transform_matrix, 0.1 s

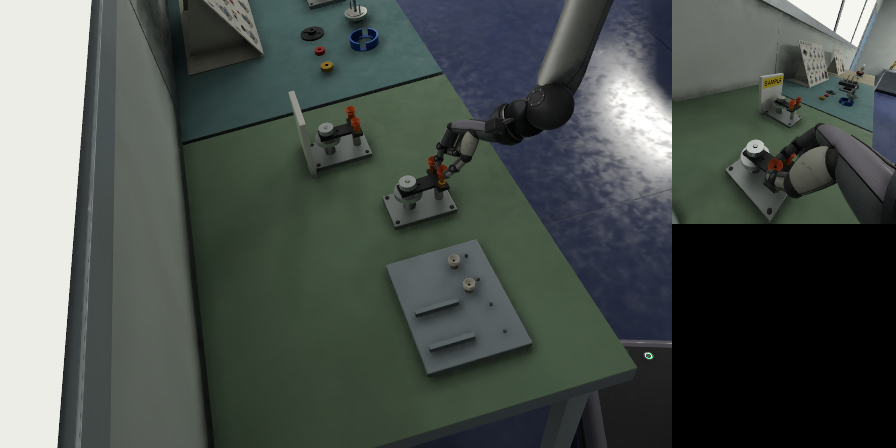R 533 -126 95, 52 37 -77, 58 -81 0, 6, tips 12 26 104, 13 50 105, 6 38 53, -8 36 47. Base. Camera 516 628 817, 19 -65 -74, -98 -12 -15
matrix: 0.625 0.582 0.521 0.533 0.445 -0.813 0.375 -0.126 0.642 -0.003 -0.767 0.095; gripper: 0.006; thumb: 0.012 0.026 0.104; index: 0.013 0.050 0.105; middle: 0.006 0.038 0.053; ring: -0.008 0.036 0.047
base: 0.000 0.000 0.000

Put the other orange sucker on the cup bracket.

matrix: 0.626 0.580 0.521 0.534 0.444 -0.815 0.373 -0.127 0.641 -0.002 -0.767 0.091; gripper: 0.000; thumb: 0.014 0.038 0.101; index: 0.015 0.038 0.102; middle: 0.005 0.037 0.054
